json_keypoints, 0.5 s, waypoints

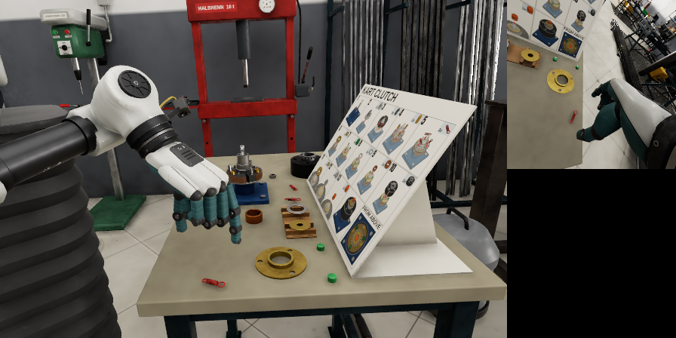R 260 -393 949, 0 1 -100, 50 -87 -1, 55, tips 15 -2 124, 15 93 127, 6 44 75, -10 40 66, -22 39 59. Base. Camera 73 -776 1185, 55 77 -32, 80 -60 -5
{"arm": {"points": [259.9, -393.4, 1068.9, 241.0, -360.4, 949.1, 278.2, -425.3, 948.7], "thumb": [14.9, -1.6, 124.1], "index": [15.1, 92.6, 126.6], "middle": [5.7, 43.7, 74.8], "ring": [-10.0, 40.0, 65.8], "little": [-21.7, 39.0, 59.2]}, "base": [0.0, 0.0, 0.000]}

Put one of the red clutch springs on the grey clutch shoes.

{"arm": {"points": [256.4, -393.0, 1003.1, 243.3, -369.4, 883.2, 269.7, -416.1, 883.1], "thumb": [15.6, 12.7, 114.6], "index": [15.7, 79.7, 113.6], "middle": [6.2, 43.7, 73.7], "ring": [-10.0, 39.9, 65.8], "little": [-21.6, 38.8, 59.3]}, "base": [-0.1, 0.0, -0.001]}
